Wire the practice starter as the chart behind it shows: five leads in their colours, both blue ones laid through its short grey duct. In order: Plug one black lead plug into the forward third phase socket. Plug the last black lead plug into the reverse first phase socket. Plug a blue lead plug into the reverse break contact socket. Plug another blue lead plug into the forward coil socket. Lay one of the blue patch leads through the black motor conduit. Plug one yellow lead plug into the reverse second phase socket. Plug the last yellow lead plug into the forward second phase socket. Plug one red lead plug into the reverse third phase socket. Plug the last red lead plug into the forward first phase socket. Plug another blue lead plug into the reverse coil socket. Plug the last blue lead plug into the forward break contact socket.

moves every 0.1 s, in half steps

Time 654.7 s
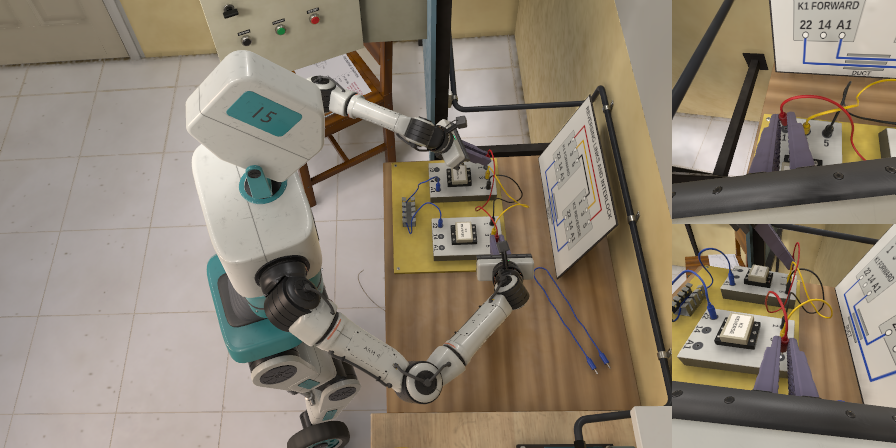C557 R559904494502555584600500498010e503862387 L560904557568572517524500403011e450858585

R498504501501500502500 L499506498
R497510502 L498512501
R498514501 L498514501
R500516500 L498516501
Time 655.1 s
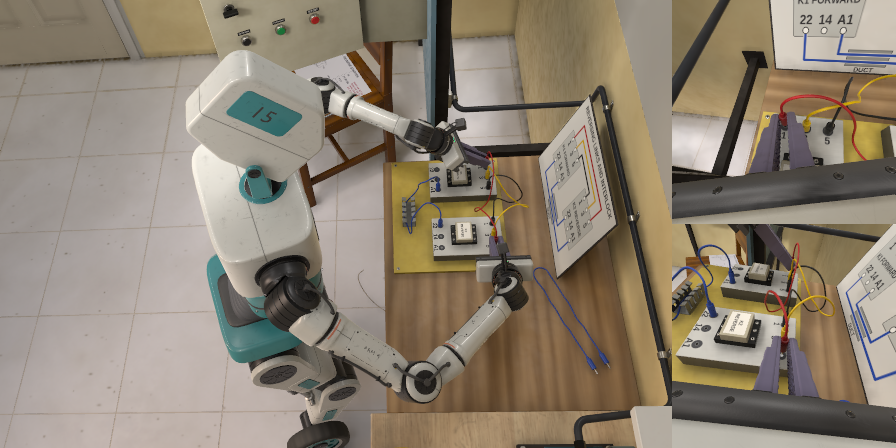C557 R559906495501554584600500498010e503863387 L560907557568572517524500403011e449859584

R500516500 L500516500
R500512500 L500514500
R500510500 L500512500
R500510500 L500510500498500501500
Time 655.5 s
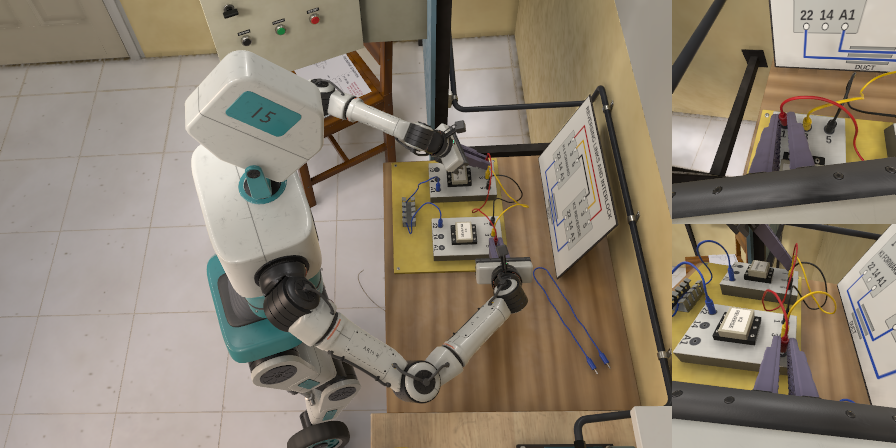C557 R559908495501554584600500498010e502864388 L560909558568571517524500403011e449860584

hold
hold
L499514498
L496522498
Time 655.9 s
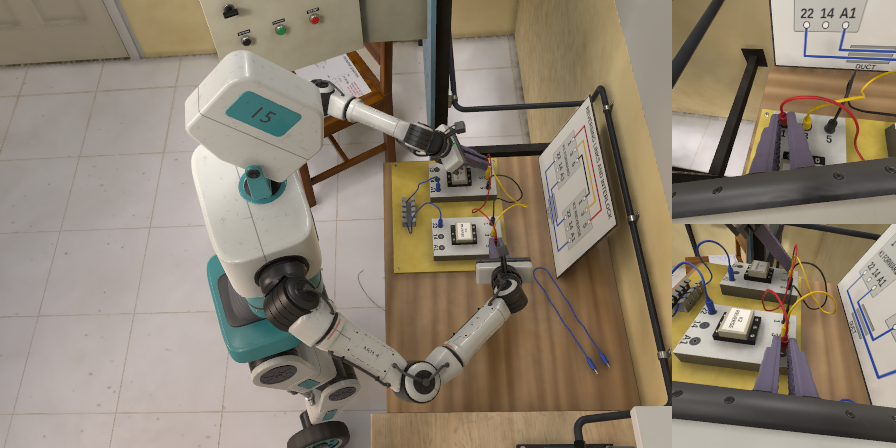C557 R559908495502554584600500498010e502865388 L560910558568571517524500403011e449860584

L493528498
L493534498
L493534498
L493530498
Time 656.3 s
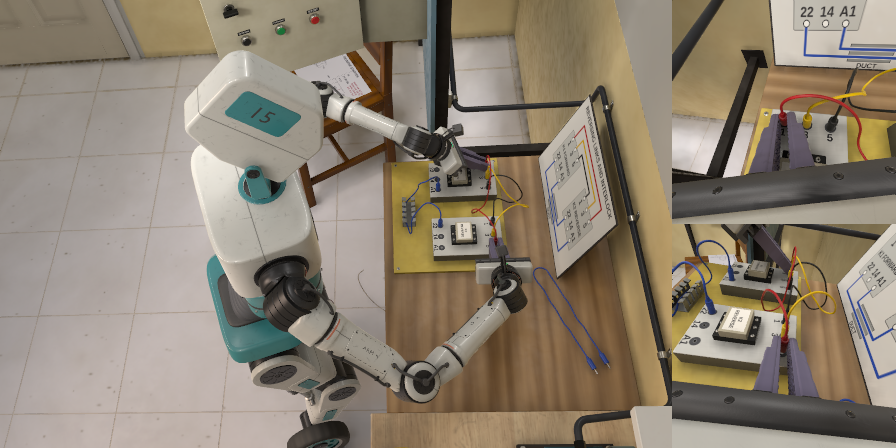C557 R559908495502554584600500498010e502865388 L560911558570570517524500403011e448862584

L494530499
R500508500
R499514498 L496522498
R499522496 L497514500
R501528494 L499504498
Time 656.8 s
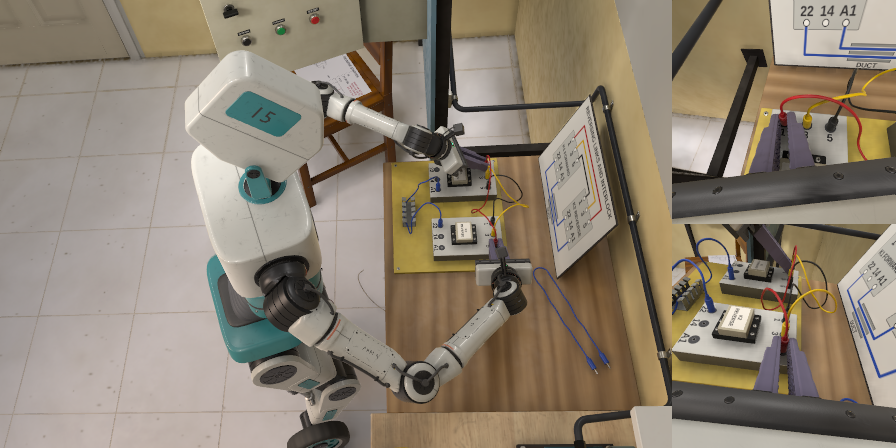C557 R559909495502553585600500498010e502865388 L560911558569571517524499403011e448861584

R500536493498500501500 L500498500
R500536493 L500496500
R500530493 L499496498500500500500
hold
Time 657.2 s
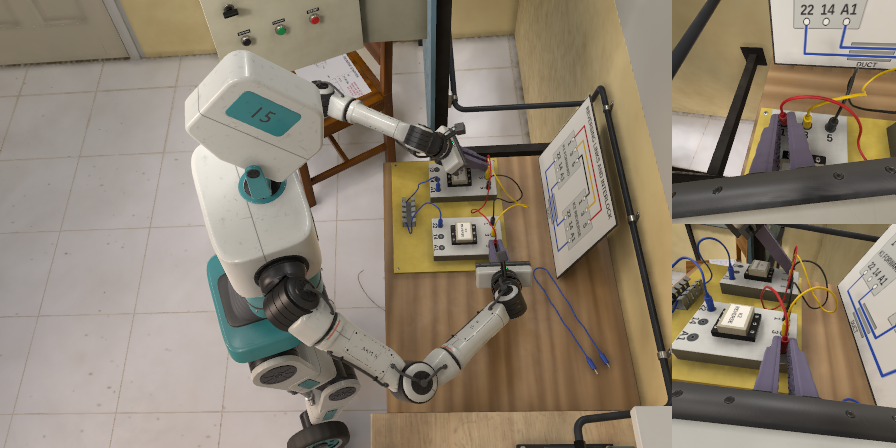C557 R559910495501551586600500498010e501867389 L560911558568571517524499403011e448861583

hold
R499524496
R499516496
R499506498
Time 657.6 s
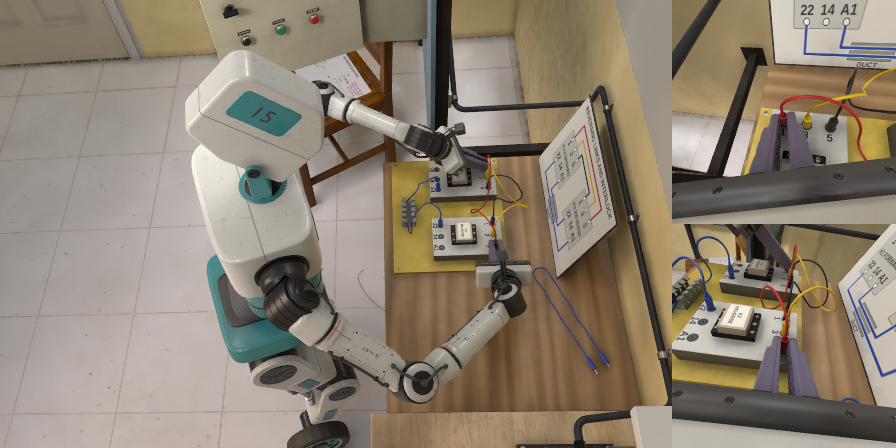C557 R559910495502552585600500498010e501866388 L560911558568571517524500403011e448861583

R500498500
R500496500
hold
hold
R500496500500500500511 L500496500500500500510
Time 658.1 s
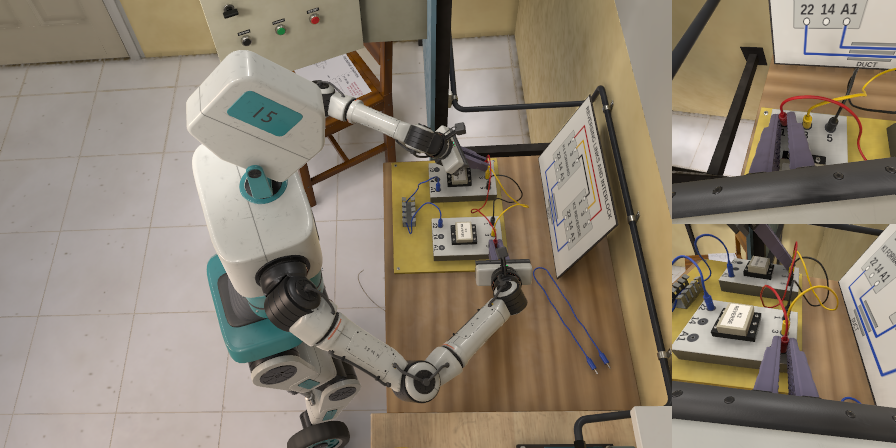C557 R559910495501554584600501498010e502865388 L560911558568572517524500403011e448861583

hold
hold
hold
R499498498
